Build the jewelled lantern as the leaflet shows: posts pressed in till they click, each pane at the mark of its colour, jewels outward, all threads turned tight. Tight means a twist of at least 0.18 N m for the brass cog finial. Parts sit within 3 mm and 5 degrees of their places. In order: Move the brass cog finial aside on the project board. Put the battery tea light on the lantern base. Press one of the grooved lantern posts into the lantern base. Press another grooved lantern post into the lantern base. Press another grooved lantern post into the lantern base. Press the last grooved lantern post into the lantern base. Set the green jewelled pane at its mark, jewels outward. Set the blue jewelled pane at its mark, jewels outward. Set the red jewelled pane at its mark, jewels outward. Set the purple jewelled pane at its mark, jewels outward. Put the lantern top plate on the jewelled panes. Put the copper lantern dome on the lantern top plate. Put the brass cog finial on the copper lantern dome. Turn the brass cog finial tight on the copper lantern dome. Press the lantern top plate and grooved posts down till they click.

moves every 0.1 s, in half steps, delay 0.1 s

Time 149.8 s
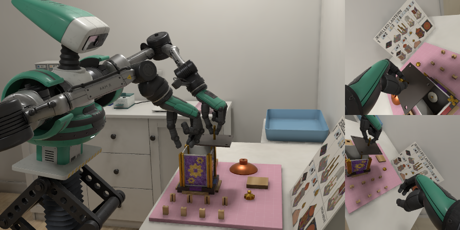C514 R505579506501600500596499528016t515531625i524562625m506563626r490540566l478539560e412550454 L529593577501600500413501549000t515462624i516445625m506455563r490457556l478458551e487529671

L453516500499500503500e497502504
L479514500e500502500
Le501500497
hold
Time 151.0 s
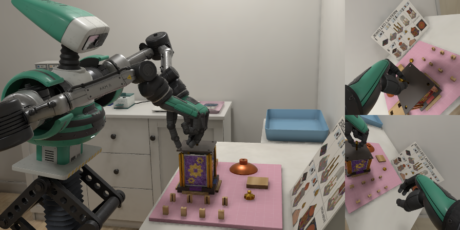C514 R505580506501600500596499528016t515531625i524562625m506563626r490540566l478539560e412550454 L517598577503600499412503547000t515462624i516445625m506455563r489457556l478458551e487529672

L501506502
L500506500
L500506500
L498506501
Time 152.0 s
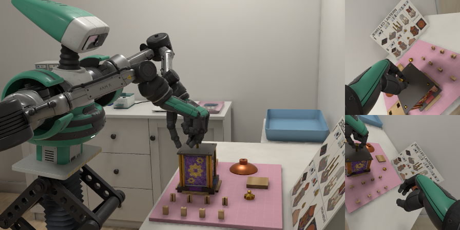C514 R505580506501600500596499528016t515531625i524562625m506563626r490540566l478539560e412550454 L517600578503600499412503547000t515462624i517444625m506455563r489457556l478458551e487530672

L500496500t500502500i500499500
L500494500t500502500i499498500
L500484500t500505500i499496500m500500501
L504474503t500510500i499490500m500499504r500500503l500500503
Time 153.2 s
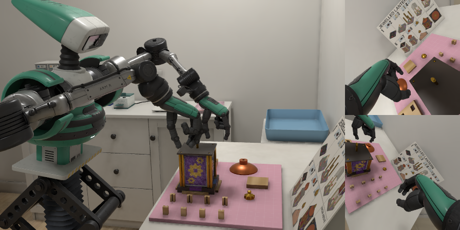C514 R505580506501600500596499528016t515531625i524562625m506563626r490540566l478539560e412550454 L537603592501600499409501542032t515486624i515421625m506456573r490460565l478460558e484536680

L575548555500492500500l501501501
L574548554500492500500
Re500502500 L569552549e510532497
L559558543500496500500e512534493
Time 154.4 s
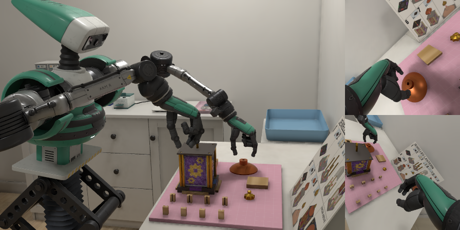C514 R505580506501600500596499528016t515531625i524562625m506563626r490540566l478539560e412550454 L562625610500600500407500536033t515486624i515421625m506456574r490460566l479461559e487548680

L498520501502502499500i500505500
L498526501t500495500i500505500
L500524500t500496500i500505500
L500518500t500496500i500506500
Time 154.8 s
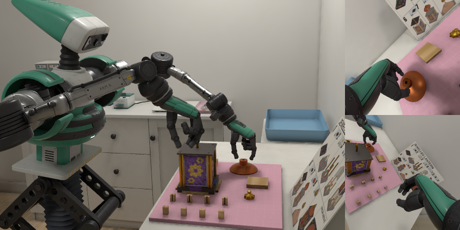C514 R505580506501600500596499528016t515531625i524562625m506563626r490540566l478539560e412550454 L562629610500600501407500537024t515480624i515427626m507456574r490460566l479461559e487550679

L500510500t500496500i500506500
Lt500496500i500506500
L500500500t500495500i500506500
Lt500501500i500506500
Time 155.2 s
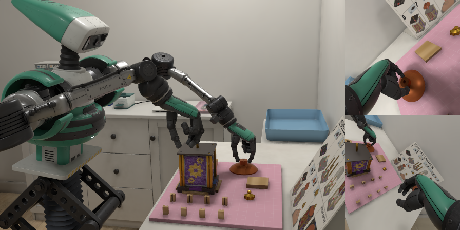C514 R505580506501600500596499528016t515531625i524562625m506563626r490540566l478539560e412550454 L562631610500600500407500537017t515477625i515433626m507456574r490460566l479461559e488551679

Lt500497499i500503499
Lt501492498i501507497m500500498r500500499l500500499
Lt502486497i502511497m500500497r500500497l500500497
Lt501485497i502512497l501500497
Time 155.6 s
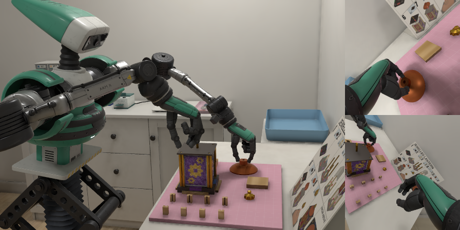C514 R505580506501600500596499528016t515531625i524562625m506563626r490540566l478539560e412550454 L562631610500600500407500537015t515476624i515436625m507456573r490460566l479461559e488551679

Li502512497m500500497r500500497
L500496500i502513496m500500497r500500497l501499498
L500478500m500500497l500500498
L500454500m500500497r500500497l500500498
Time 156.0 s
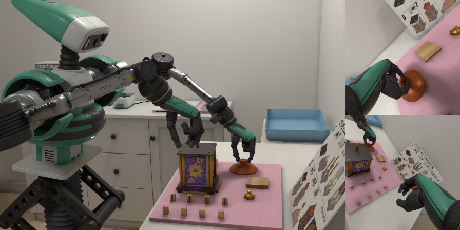C514 R505580506501600500596499528016t515531625i524562625m506563626r490540566l478539560e412550454 L562630610500600501407500537014t515475624i515436625m507456569r490460562l479460556e488551679

L500422500500502500500m500500497r500500497l500500498e488474511
L499400498500504500500e484466513
L496386497500508500500m500500497r500499497l500499498e483466516
L489384492498512501500e482470512
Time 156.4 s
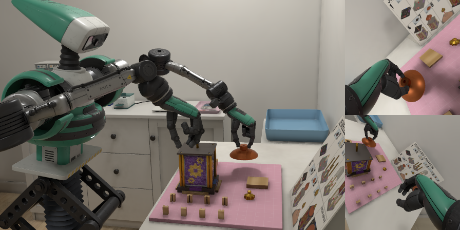C514 R505580506501600500596499528016t515531625i524562625m506563626r490540566l478539560e412550454 L562614610501600500408500539014t515475624i516436625m507456566r490460559l479460553e485546681

L471394479498514501500e482472512
L451408463501516502500m500499498r500499499l500499499
L432428448501516502500
L418444439501516502500
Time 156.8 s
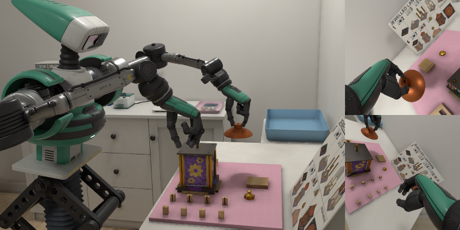C514 R505580506501600500596499528016t515531625i524562625m506563626r490540566l478539560e412550454 L555593604500600500412500548014t515475624i515436625m507455563r490459557l478459552e482540684

L413454435500516500500r499499499l500499499
L412456433500516500500e498472492
L411456434499514503500
L411458434499514503500
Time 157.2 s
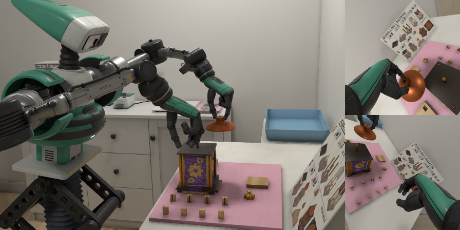C514 R505580506501600500596499528016t515531625i524562625m506563626r490540566l478539560e412550454 L537583591501600500418501558014t515475624i515436625m507455563r490458556l478458551e481536684

L414470437501510502500
L422488442501506502500
L447510460
L475526482
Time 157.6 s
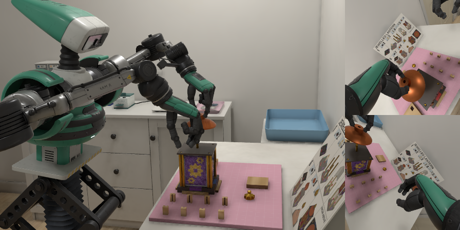C514 R505580506501600500596499528016t515531625i524562625m506563626r490540566l478539560e412550454 L519579579500600501422500563014t515475624i515436625m507455563r490458556l478458551e483530679

L493522495e502498499
L500508500
hold
hold
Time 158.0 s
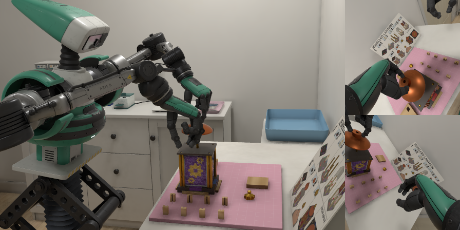C514 R505580506501600500596499528016t515531625i524562625m506563626r490540566l478539560e412550454 L518582578500600500422500563014t515475624i515436625m507455563r490458556l478458551e484530677

hold
L500504500
L500508500
L499510498502500499500
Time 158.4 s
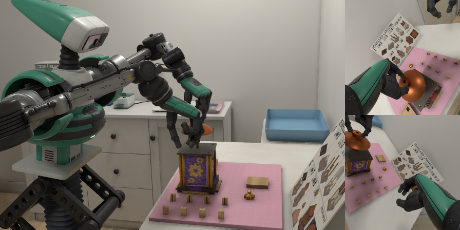C514 R505580506501600500596499528016t515531625i524562625m506563626r490540566l478539560e412550454 L518583578500600500422500563014t515475624i515436625m507455563r490458556l478458551e484530677

L499510498
L499510498
L500510500
L500508500
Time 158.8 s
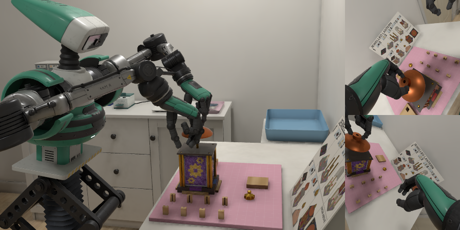C514 R505580506501600500596499528016t515531625i524562625m506563626r490540566l478539560e412550454 L518585577500600501422499563014t515475624i515436625m507455563r490458556l478458551e484530677

hold
hold
L498502501
L498512501
L498522501
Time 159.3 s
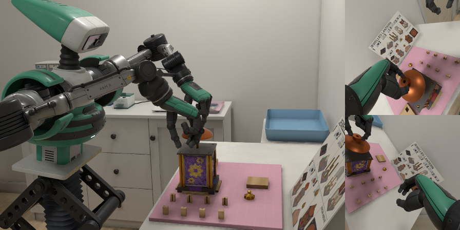C514 R505580506501600500596499528016t515531625i524562625m506563626r490540566l478539560e412550454 L518586577500600501422499563014t515475624i515436625m507455563r490458556l478458551e485531677

L500530500499500498500
L500532500
L501532502
L498526501
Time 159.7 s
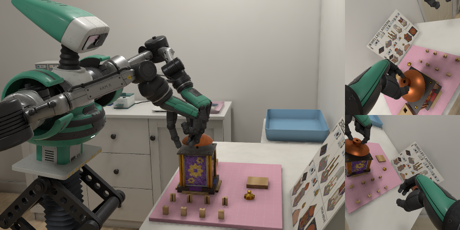C514 R505580506501600500596499528016t515531625i524562625m506563626r490540566l478539560e412550454 L518592577501600501422500563014t515475624i515436625m507455563r490458556l478458551e485533677

L498518501
hold
hold
hold
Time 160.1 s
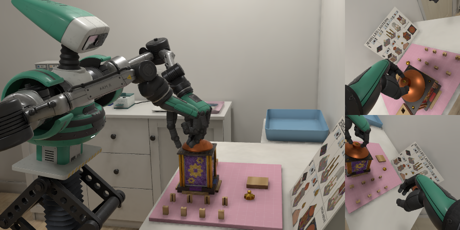C514 R505580506501600500596499528016t515531625i524562625m506563626r490540566l478539560e412550454 L518596578501600501422500563014t515475624i515436625m507455563r490458556l478458551e486535677

L500500500502500499500
L500502500
L502506499
L500508500501500502500
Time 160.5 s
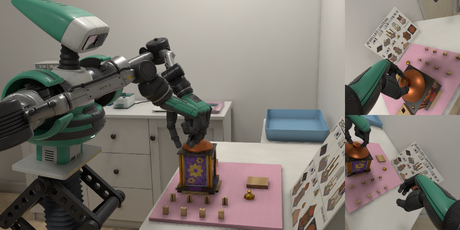C514 R505580506501600500596499528016t515531625i524562625m506563626r490540566l478539560e412550454 L518596578501600502422500563014t515475624i515436625m507455563r490458556l478458551e486535676

L500508500e502496495
L500506500e500492496
L500498500e501504502
Le501506502
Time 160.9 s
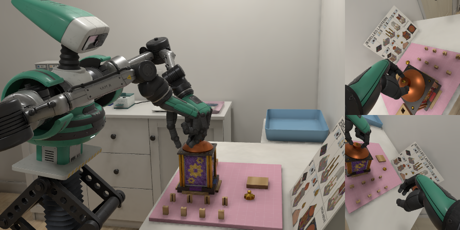C514 R505580506501600500596499528016t515531625i524562625m506563626r490540566l478539560e412550454 L518597577501600502422500563014t515475624i515436625m507455563r490458556l478458551e487534676

hold
hold
L498500501
hold
R500498500 Lt501489497i501510497r500499500
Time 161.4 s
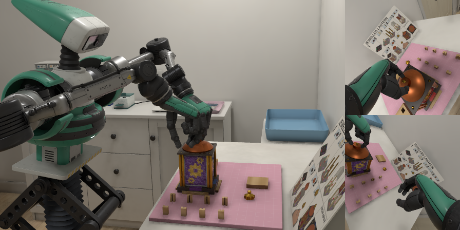C514 R505580506501600500596499528016t515531625i524562625m506563626r490540566l478539560e412550454 L518597577501600502422499563014t515475624i515436625m507455563r490458556l478458551e487535676

R499490494 Lt500496499i500504499
R496484484 L500498500t500501500i500499500r500501500
R491490462 Lt500501500r500501500
R486502444 L500496500t500502500i500498500
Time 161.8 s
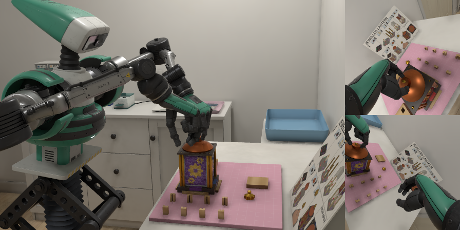C514 R504578503501600500596499528016t515531625i524562625m506563626r490540566l478539560e411550454 L518597578501600502422499563017t515476624i515434625m507455563r490458556l478458550e487535676

R486512444 Lt500502500i500498500
R490512460 L500494500t500505500i500494500m500500501r500500501l500500501
R496508480 L500484500t500509500i500489500m500501505r500501502l500502504
L502468499i500489500m500501506r500501506l501502506
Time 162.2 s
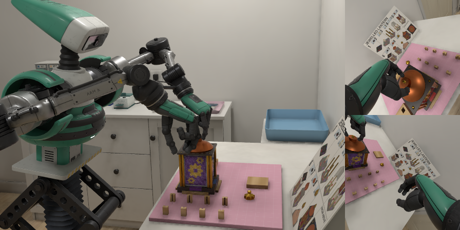C514 R502580493501600500596499528016t515531625i524562625m506563626r490540566l478539560e404552453 L518596577501600502422499563022t515480624i515430625m507455563r490458556l478458551e486534676

L513450491500502500500t500505500m499500506r500501505l501501503
L527442479500506500500t500501500m499500506l501502503
L552468461500512500500m500501505r500500502l501501503
L573508445500518500500r500500502l501501504e535500447
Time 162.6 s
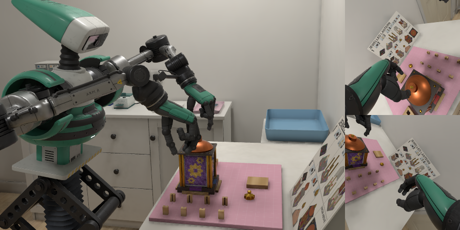C514 R502580493501600500596499528016t515531625i524562625m506563626r490540566l478539560e403552453 L522586575501600502424499565033t515486624i515421625m506456571r490460562l478461556e487532674

L584538440498520501500m500500502r500500502l500500502e542510435
L585544439497522499500r500500502l500500502e541520433
R500500500 L584546440497524499500r500500502l500500501e540532434
L580548442497524499500r500500502e537540428
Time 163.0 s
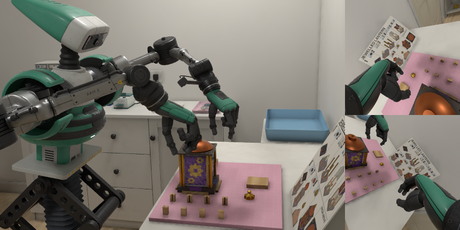C514 R502580493501600500596499528016t515531625i524562625m506563626r490540566l478539560e403552453 L539593562500600502435499576032t515486624i515421625m506456574r490460564l478461559e495533662

L575556444496524497500
L567570451498524496500
L548590467499522498500
L526602481497520499500
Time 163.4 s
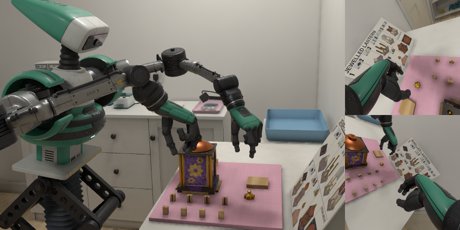C514 R502580493501600500596499528016t515531625i524562625m506563626r490540566l478539560e403552453 L553605551500600501449499586032t515486624i515421625m506456574r490460566l479461560e502543647

L511610494497516499500e506560481
L503606501499510498500
L501588502499506498500
L498564501
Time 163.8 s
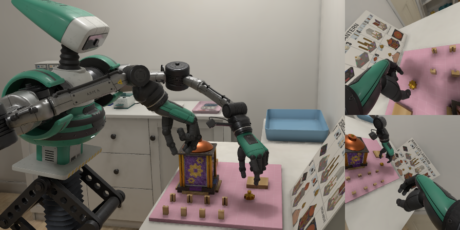C514 R502580493501600500596499528016t515531625i524562625m506563626r490540566l478539560e403552453 L556627549500600500458499591032t515486624i515421625m506456574r490460566l479461560e504556641

L500534500
hold
hold
hold
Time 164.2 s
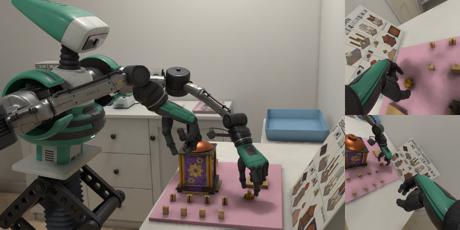C514 R502580493501600500596499528016t515531625i524562625m506563626r490540566l478539560e403552453 L556633549500600500459500591032t515486624i515421625m506456574r490460566l479461560e503561639

L498508501t500495500i500505500
L498516501501498502500
L499520503t500495500i500505500
L501518502t500496500i500505500
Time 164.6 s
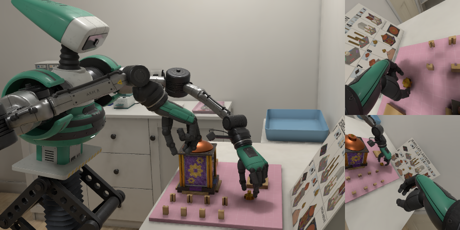C514 R502580493501600500596499528016t515531625i524562625m506563626r490540566l478539560e403552453 L555635549499600500458500591026t515482624i515425626m506456574r490460566l479461560e503562639

L500514500t500496500i500505500
L500508500t500496500i500505500
L498504501t500496500i500505500
Lt500496500i500505500
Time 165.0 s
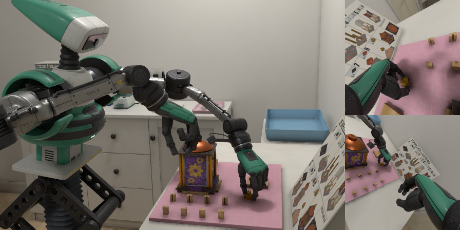C514 R502580493501600500596499528016t515531625i524562625m506563626r490540566l478539560e403552453 L556638549499600500458500591019t515477624i515430626m506456574r490460566l479461560e503564639

Lt500496500i500506500
Lt500498500i500501500
Lt500496499i500505499m500500499l500500499
Lt501491498i501510497m500500497r500500497l501500498
Lt501487497i502514496l501500497
Lm500500497r500500497
L500496500t501486497m500500497r500500497l501500497
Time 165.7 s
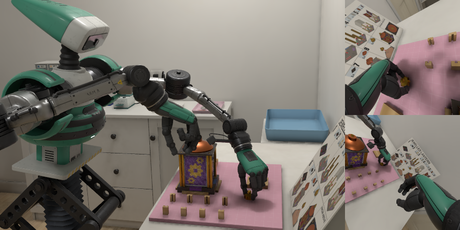C514 R502580493501600500596499528016t515531625i524562625m506563626r490540566l478539560e403552453 L556638549499600500458500591014t515474624i515434625m506456572r490460564l479461558e503564639

L500480500m500500497r500500497
L500458500500498500500m500500497l501499498
L500432500500486500500i501513497m500500497r500500497l500500498e503450510
L500416500500472500500e501428511
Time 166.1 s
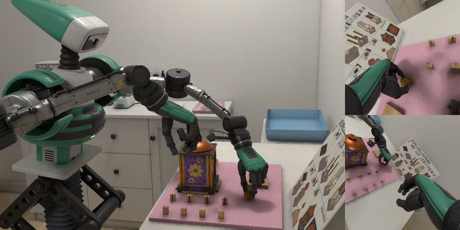C514 R502580493501600500596499528016t515531625i524562625m506563626r490540566l478539560e403552453 L556634550499600500458499591013t515474624i516435625m506456568r490460561l479461555e503562639

L499414498500454500500m500500497r500499497l500500498
L499422498500442500500
L496428500500436500500i502513496m500500497
L493434504501434502500m500499498r500499499l500499499
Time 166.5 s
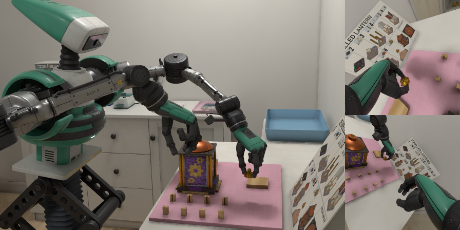C514 R502580493501600500596499528016t515531625i524562625m506563626r490540566l478539560e404552453 L556618549500600500433500574013t515474625i515435626m506456565r490459558l479461553e503547641

L487440509501434502500
L479446516503434501500e487450484
L469452523503434501500r499499499l500499499e487450480
L462460527503434501500e487456480
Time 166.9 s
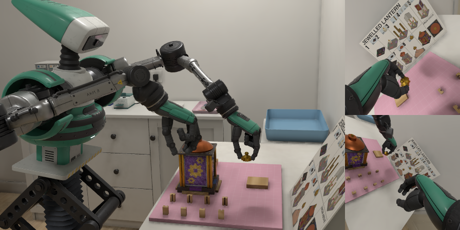C514 R502580493501600500596499528016t515531625i524562625m506563626r490540566l478539560e403552453 L553605551500600500407500536014t515474625i515435625m506455563r490459557l479460552e501536638

L457470530501434502500e489468483
L455474531501434502500e490472481
L454478533501434502500e490474481
L453478534503434501500
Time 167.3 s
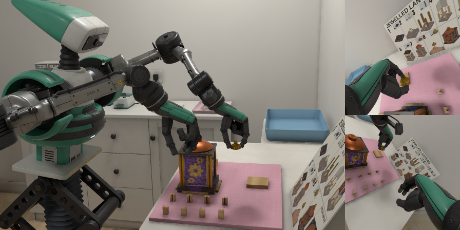C514 R502580493501600500596499528016t515531625i524562625m506563626r490540566l478539560e404552453 L545598558500600499401500489014t515474625i515435625m506455563r490458556l478459551e498528636

L451478535504434503500
L449480536502434504500
L445478538502434504500e492484489
L443476542502438504500e491482496
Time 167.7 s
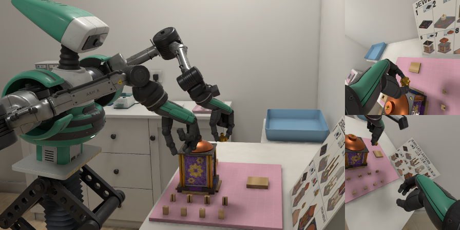C514 R502580493501600500596499528016t515531625i524562625m506563626r490540566l478539560e403552453 L535593565501600499416500445014t515474625i515435625m506455563r490458556l478459551e497524632

L436474545502450504500e490482512
L432476547502466504500e484470525
L444490539502482504500e482468521
L464502526e487478514
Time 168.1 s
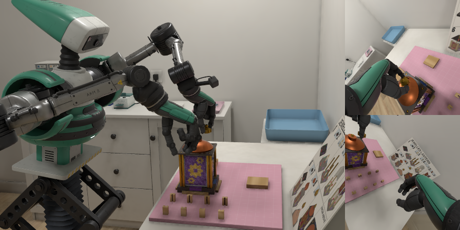C514 R502580493501600500596499528016t515531625i524562625m506563626r490540566l478539560e404552453 L523588574501600500441500419014t515474625i515435625m506455563r490458556l478459551e494519635

L482506512
hold
hold
hold
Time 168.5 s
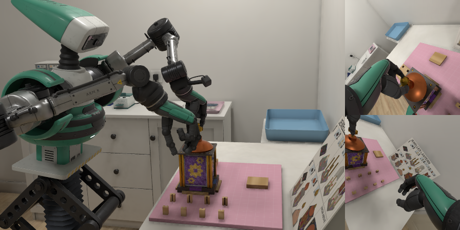C514 R502580493501600500596499528016t515531625i524562625m506563626r490540566l478539560e403552453 L518589578500600500443500418014t515474625i515435625m506455563r490458556l478459551e492516637

hold
hold
L498502501
L496506502
L495510503498500501500
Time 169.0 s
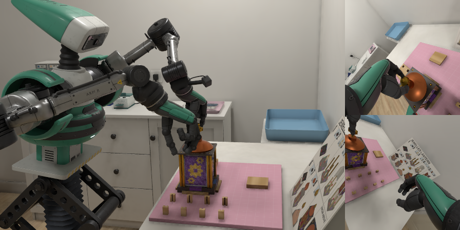C514 R502580493501600500596499528016t515531625i524562625m506563626r490540566l478539560e403552453 L518589578500600500443500418014t515474625i515435625m506455563r490458556l478459551e492516636

L494510501
L496508502
L498508501
L500508500
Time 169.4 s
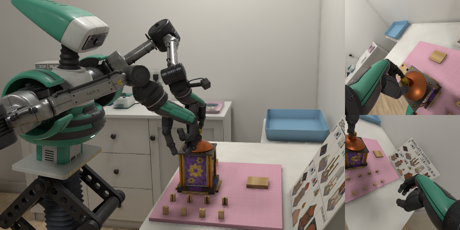C514 R502580493501600500596499528016t515531625i524562625m506563626r490540566l478539560e403552453 L517591578499600500443499418014t515474625i515435625m506455563r490458556l478459551e493517637

L500508500
L500508500t501489497i502511497r500499499l500499500
L498506501t501493498i501507498r500499500
Lt500494499i500505499m500500501r500500501l501500501
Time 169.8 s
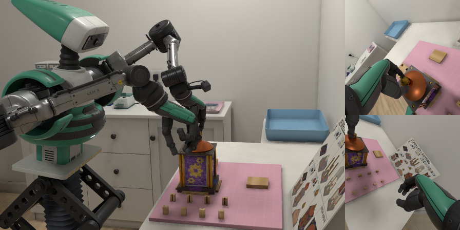C514 R502580493501600500596499528016t515531625i524562625m506563626r490540566l478539560e403552453 L517593578499600500443499418014t515474625i515435625m506455563r490458556l478459551e493518636

L500502500i500506498m500501502
Lt500492498i501508498
Lt501490498i502510498m501500500
L498502501500508500500t501489497i502511497m500499499r500499499
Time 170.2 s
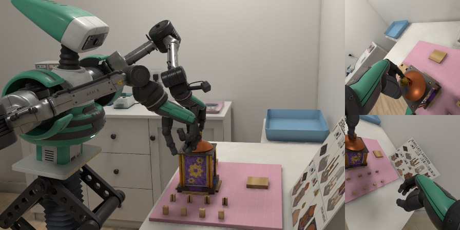C514 R502580493501600500596499528016t515531625i524562625m506563626r490540566l478539560e403552453 L517593578499600500443499418014t515474624i515434625m506456565r490458557l479459552e493518636

L500502500500538500500t501488497i501512497l500500499
L502502499498570501500
L503502501498586501500i502512497m500500499
L501502502497588499500
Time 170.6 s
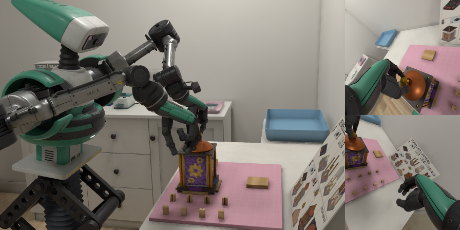C514 R502580493501600500596499528016t515531625i524562625m506563626r490540566l478539560e403552453 L517593578499600500420499440014t515474624i515435625m506455563r490457556l478459551e493518642

L502500499497588499500
L502500499497588499500
L502502499499590498500
L502502499499588498500
